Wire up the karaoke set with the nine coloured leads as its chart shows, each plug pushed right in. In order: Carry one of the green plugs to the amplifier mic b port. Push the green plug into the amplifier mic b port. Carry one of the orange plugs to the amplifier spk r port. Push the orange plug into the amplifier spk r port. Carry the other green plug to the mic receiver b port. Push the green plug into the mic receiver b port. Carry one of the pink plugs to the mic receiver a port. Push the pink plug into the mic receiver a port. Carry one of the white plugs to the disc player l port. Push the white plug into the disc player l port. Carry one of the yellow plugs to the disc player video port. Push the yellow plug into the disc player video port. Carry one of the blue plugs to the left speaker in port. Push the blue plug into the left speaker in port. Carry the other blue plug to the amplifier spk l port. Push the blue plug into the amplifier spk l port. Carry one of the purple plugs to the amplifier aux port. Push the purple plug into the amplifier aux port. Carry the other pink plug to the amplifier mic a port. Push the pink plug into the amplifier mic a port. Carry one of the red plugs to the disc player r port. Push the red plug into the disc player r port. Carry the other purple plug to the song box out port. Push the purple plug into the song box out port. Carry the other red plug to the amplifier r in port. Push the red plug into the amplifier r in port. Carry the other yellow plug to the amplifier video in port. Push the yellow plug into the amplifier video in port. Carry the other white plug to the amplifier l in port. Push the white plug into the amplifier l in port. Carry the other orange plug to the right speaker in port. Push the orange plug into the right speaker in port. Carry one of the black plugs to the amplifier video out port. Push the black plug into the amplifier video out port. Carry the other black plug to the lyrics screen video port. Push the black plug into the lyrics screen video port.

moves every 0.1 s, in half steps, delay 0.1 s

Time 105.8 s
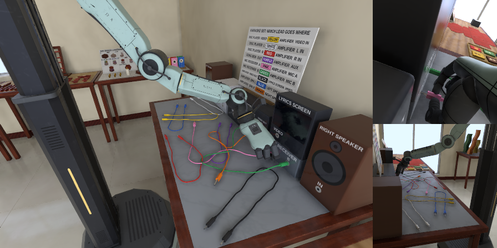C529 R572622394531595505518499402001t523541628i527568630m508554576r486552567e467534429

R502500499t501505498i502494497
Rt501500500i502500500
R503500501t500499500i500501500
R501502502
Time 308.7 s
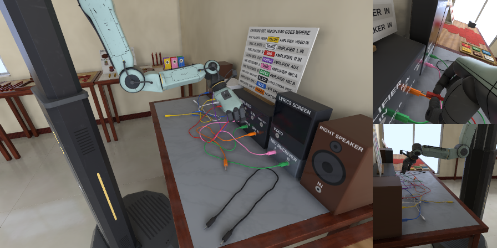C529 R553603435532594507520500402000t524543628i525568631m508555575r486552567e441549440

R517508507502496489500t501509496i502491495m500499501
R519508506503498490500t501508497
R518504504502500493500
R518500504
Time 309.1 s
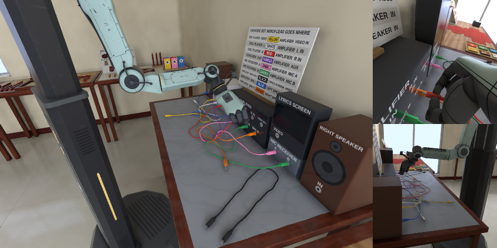C529 R558605436539591510523500403000t523543628i525568631m508554575r486552567e441549440

R514500504
R511500502
R509500501
R507498502
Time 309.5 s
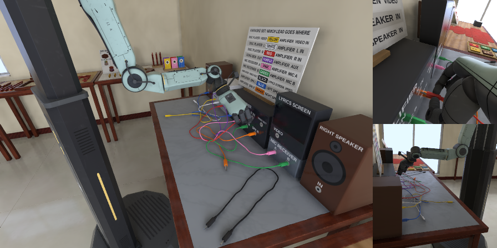C529 R561605437541591510523500403000t523543628i525568631m508554576r486552567e444548441

R508498504t502509496
R510500505t502511495i501489494
R510500503t502508497i501491496
R510500503t502510496i502490495
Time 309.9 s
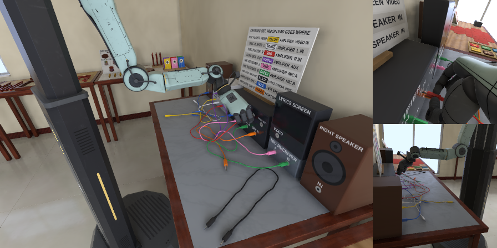C529 R563605437541591510522500403000t523543628i525568631m508554576r486552567e445548441

Rt502512495i502488493
R505500502t502514493i502486491
Rt503515492i504484490
Rt503517491i502482489
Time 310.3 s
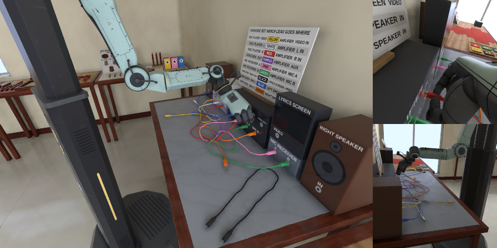C529 R563605437541591510522500403000t522543627i526568630m508554576r486552567e446548442

Rt503518491i499482489
hold
Rt503514493i502485492
R501500502t502505497i501494497
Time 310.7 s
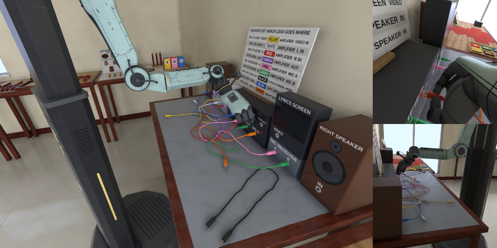C529 R564605438541591510522500403000t522544627i525567630m508554576r486552567e446548442

R500502500t500499500i499500500
hold
Ri500501500
R491500499498504501500t500500499
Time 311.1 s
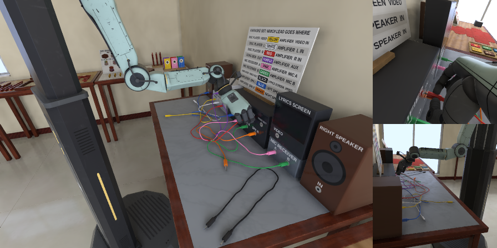C529 R564605438541591510523500403001t521541628i525569630m508554576r486552567e446548442

R482500496498508501500t500498499i500502499
R479500495500510500500t500496500i499504499
R479500495500512500500t500496500
R488500496t500498501i499504500m500499503r500499503
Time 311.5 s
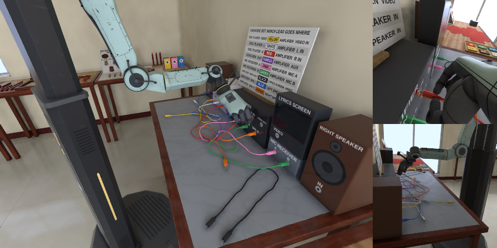C529 R561605437541591507518500402004t521540627i525571630m508554576r486552567e444548442

Rm500498508r500497507
Rt501500501i500501501m500499510r500497508
Ri500500501m500499508r500498507
R500498500t501501501m500501507r500500506
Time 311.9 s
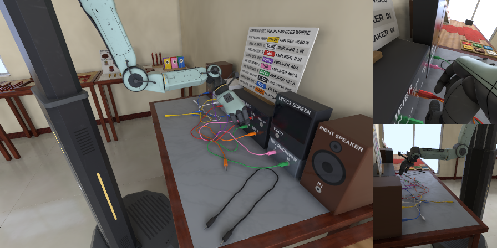C529 R559605436542591506515500401007t522538628i524575630m508552583r487549574e444548442

Rt500504501i500496500
Ri500495500
Rt500504500i500495500
Rt500503500i500495500
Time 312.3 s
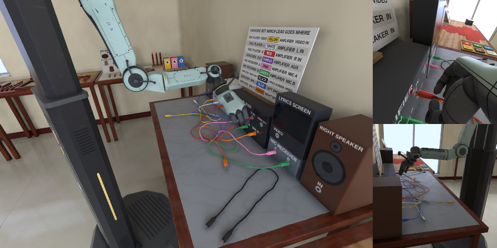C529 R559605436541591506514500401003t522540629i524572631m508553590r486549579e444548442

Rt500503500i501495500
Rt500503500i501495500
Rt500499500i501495500
Rt501505496i501494496m500500498r500500499
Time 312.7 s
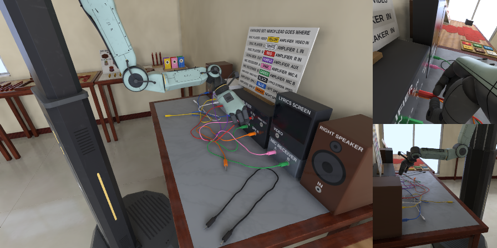C529 R559605436541591506515500401000t522543629i525566631m508553590r486549579e444548442

Rt502515492i503486491m500499496r500500496
Rt503522488i504482487
R503498501i504483489m500500496r500500496
R508494504502500499500m500500496r500500497
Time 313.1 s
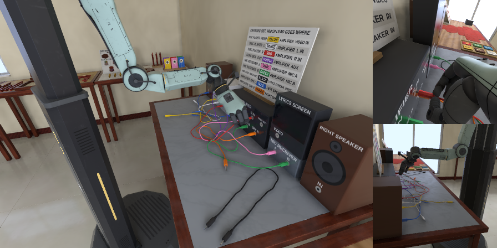C529 R559605436541591506515500401000t522544628i525563630m508552586r487549576e444548442

R512494504m500500496r500500497
R517494505m500500496r500501497
R518494509500500500500m500500496r500501497
R520494510
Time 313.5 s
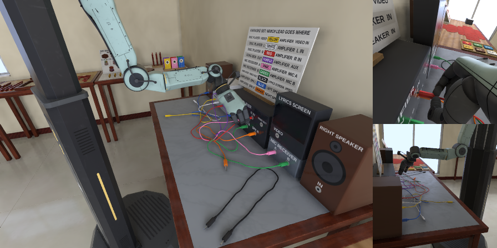C529 R560605436541591506514500401000t520545628i525564630m508552582r487549572e445548442

R523494511i504482489m500500497r500501497
R522492509
R520492510m500501498r500501498
hold
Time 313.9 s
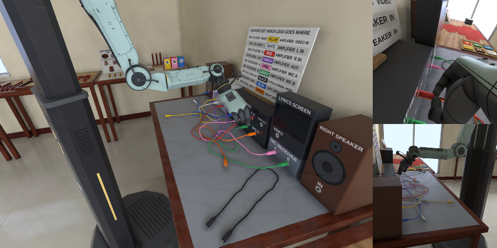C529 R561604437541591506513500401000t520546628i525564630m508552578r486550569e447547442

R512496504
R504500501
R502500499
hold
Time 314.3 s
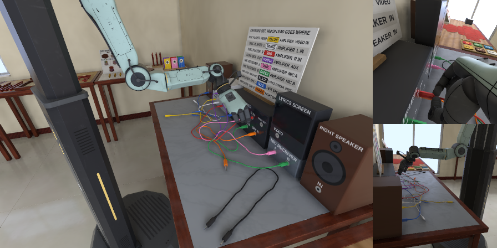C529 R561604437541591506514501401000t520546628i525564630m508553577r486551568e446548442

hold
R500500500500500500500
hold
hold
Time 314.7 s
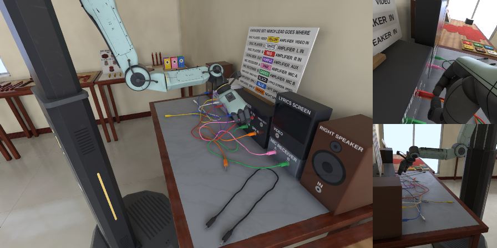C529 R561605437541591506514501401000t521545628i525564630m508553577r486551568e446548442

hold
Ri504483489m500501499r500501500
Rt503511494i502491494m500500502r500499503
Rt502499499i500505499m500499508r500499506
Rt502492500i499512500m500497510r500496509
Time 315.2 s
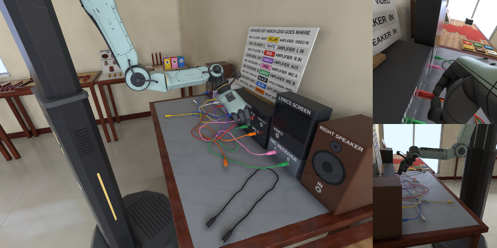C529 R561605437541591506514500401000t521545628i525564630m508553577r486551570e446548442

Rt501491501i498513501m500500510r500498508
Rt501491501r500499506
Rt500497501i499503501
Ri500499500
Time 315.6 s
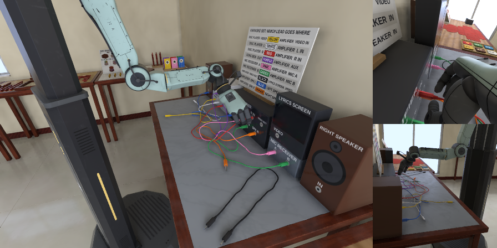C529 R561605437541591506514500401010t522536629i523577631m508553589r487548579e446548442

R494496500t500501500m500500501
R476488498500496500500
R457482498500488500500
R439480507501472502500
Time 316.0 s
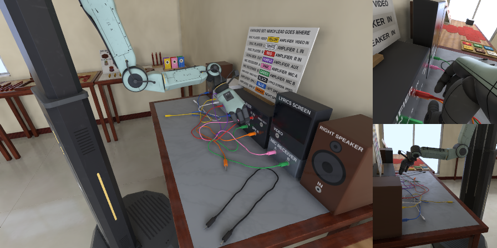C529 R558603436541591507516500401009t522536629i523576631m508553590r487548580e443548441

R430482518501458502500
R437490526501450502500
R448498533501444502500
R456502537501442502500
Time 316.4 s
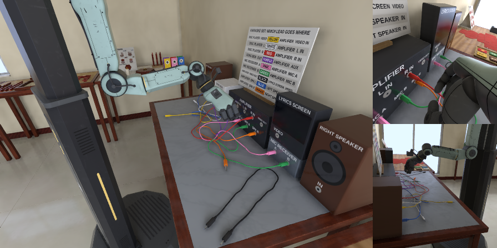C529 R543600441535592520548501412009t522536629i523576631m508553590r487548580e424551436

R458504538501442504500
R461506539501444504500
R463506539501446502500
R463508540501444502500
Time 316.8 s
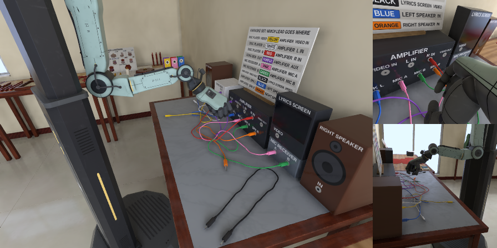C529 R534601451521592532580503441009t522536629i523576631m508553590r487548580e411550434

R461508541501444502500
R461510541501446502500
R460510542501444502500
R458510542498444501500
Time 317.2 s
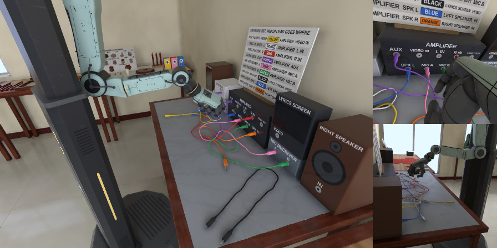C529 R524603460504593536598504479009t522536629i523576631m508553590r487548580e405549435

R455510546498444501500
R451512547500442500500
R449512548500440500500
R445510549500442500500
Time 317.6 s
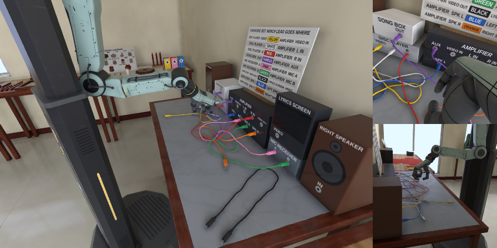C529 R513605470490594533597503522009t522536629i523576631m508553590r487548580e404549435

R444510551499442498500
R442510552499442498500
R441508555502442499500
R440508557502442499500
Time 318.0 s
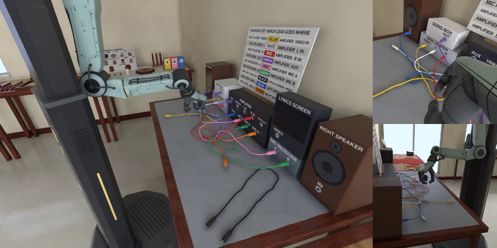C529 R500607481479595524578502562009t522536629i523576631m508553590r487548580e405549434

R442510558502442499500
R442510558502442499500
R443510560502442499500
R447514561502446499500
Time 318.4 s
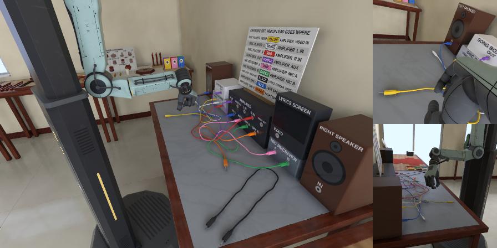C529 R486609493473595513544501590009t522536629i523576631m508553590r487548580e410550433

R450518556500450500500
R459524546500458500500
R467532539503466501500
R480534526503478501500
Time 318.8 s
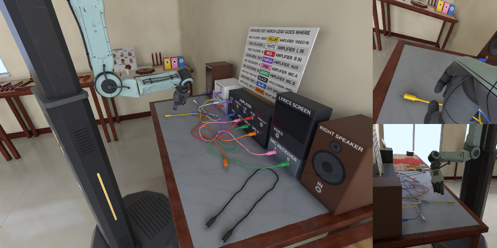C529 R476614504471596502510501600009t522536629i523576631m508553590r487548580e417550433

R490532514500490500500
R496520506
R498508501
hold
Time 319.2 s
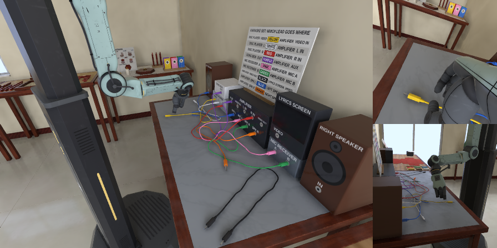C529 R474619507471596500502501600009t522536629i523576631m508553590r487548580e421551435

hold
hold
R487504500
R472508499503498501500
R466512499
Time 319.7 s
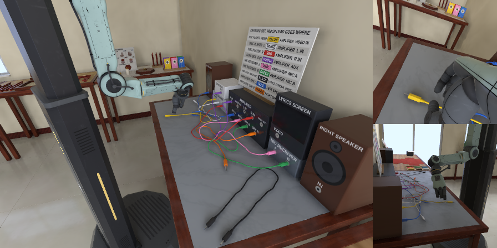C529 R473620507471596500503501600009t522536629i523576631m508553590r487548580e420550435

R466516501500498500500
R475522500
R483526500
R489524500
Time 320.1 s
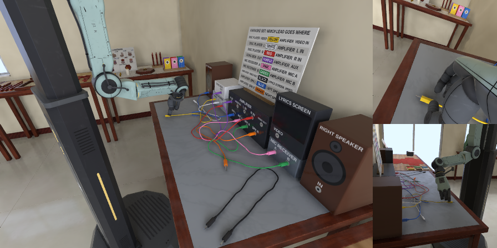C529 R466623507470596500501500600009t522536629i523576631m508553590r487548580e416550432

R496520499
R498516501
R500510500
hold
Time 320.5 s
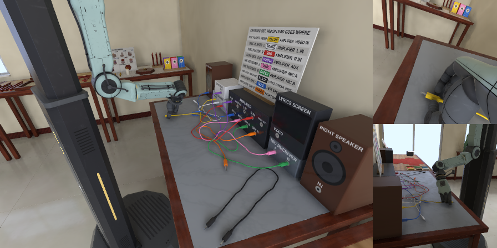C529 R464628507470595500501500600009t522536629i523576631m508553590r487548580e416550432

R500502500
hold
Rt499500500
Ri500498500
Rt500503500i501495500
Rt500504500
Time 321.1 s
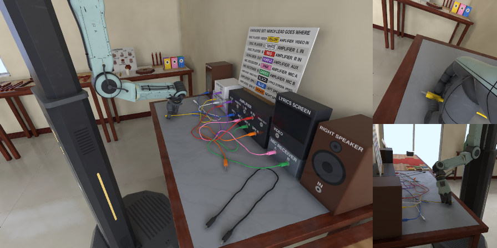C529 R464629507470596500501500600008t523537628i524575631m508553590r487548580e416550432

Ri501495500
Ri500495500
R500500500i500495500
Rt499502500i500495500
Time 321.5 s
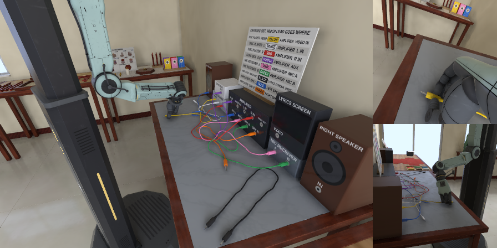C529 R464629507470596500501500600001t523540628i524569631m508553590r487548580e416550432

Rt500502499i501497498
Rt501509495i502491494m500500497r500501497
Rt502516491i503485490m500499496r500500496
Rt502518490i503484489
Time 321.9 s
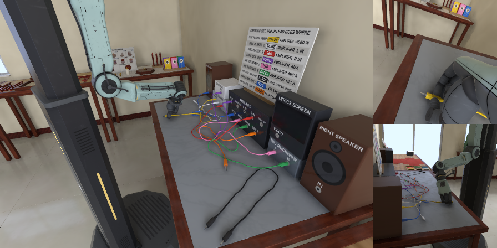C529 R464629507470596500501500600000t523541628i525566630m508553589r486548579e416550432

Rt502519491i503483490m500500496r500500497
Rt501515493i501486493m500500496r500500497
R500496500t501511495i501490495m500500496r500500497
R505478496500502500500t501508496i501492496m500500496r500501497
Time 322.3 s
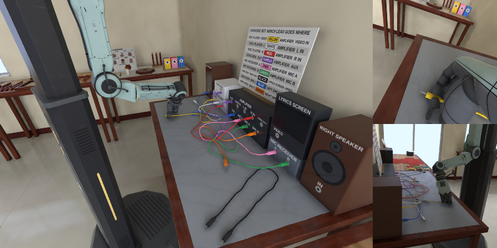C529 R464629507470596500501500600000t523543628i527566630m508552583r487549574e416550432

R513456489497506499500t501508496m500500496r500501497
R530442477493518498500m500500496r500501497
R544440461490530497500t502510495i501490495m500500497r500501497
R561448451489542498500t502512494i501488494m500501498r500501497
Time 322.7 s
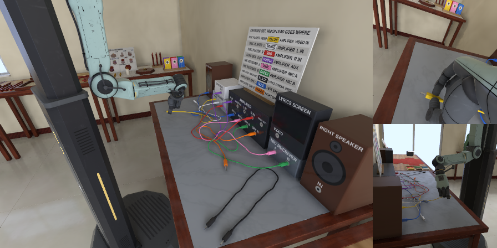C529 R469618503472596501511503599000t523542628i526566630m508552578r486550570e414550431

R573458449487552498500t502514492i502487492r500501498
R575466455487556500500t502516491i503485491m500502499r500502498
R574474463489558500500t503518490i504484489r500501499
R570480476493558498500t503519490i504483489
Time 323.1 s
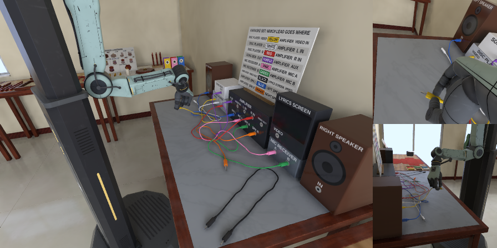C529 R485609492473596504549510586000t523542628i525565630m508554576r486552567e409549431

R565484486496558499500t502520489i504481488
R561486491499558498500
R556486497501558497500
R552488499503558497500
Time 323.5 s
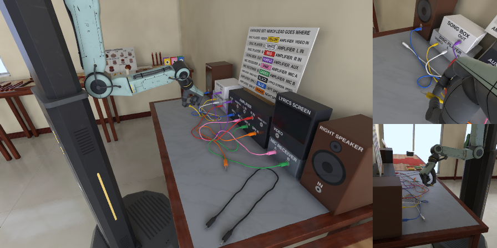C529 R499606490476596514582512556000t523543628i525565631m508554576r486552567e410550431

R551490499505558496500
R549490494505558496500
R547488488503558497500
R543484478503558497500
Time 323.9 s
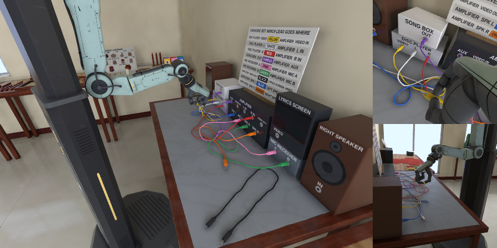C529 R510603489486596526598510516000t523543628i525565631m508554576r486552567e410550431

R540482469503560497500
R537482461504558499500
R535484460504558499500
R533484461501558497500
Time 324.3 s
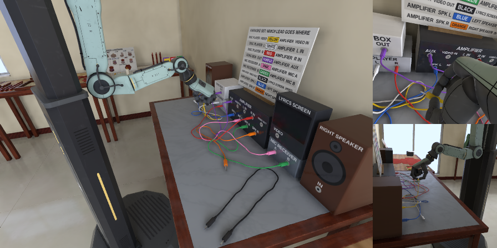C529 R520599482500595532596509472000t523543628i525565631m508554576r486552567e411550431

R532482463497558497500
R532482470497558497500
R533486474495560498500
R534490477493560498500
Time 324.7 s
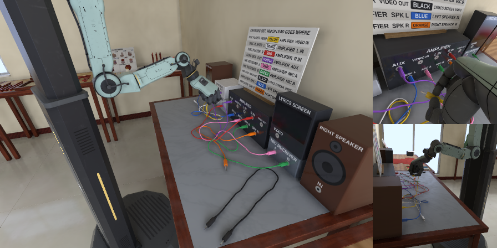C529 R527595474516594528574507433000t523543628i525565631m508554576r486552567e417550433

R535492484493558498500
R536500487493554498500
R537510491492548501500
R536524494494538502500
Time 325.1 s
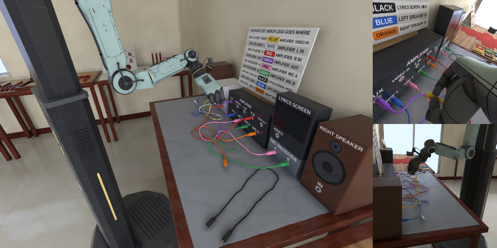C529 R534594469527595517543504410000t523543628i525565631m508554576r486552567e430550440

R535532498496528501500
R528534501496518501500
R518528502498508501500
R509516501
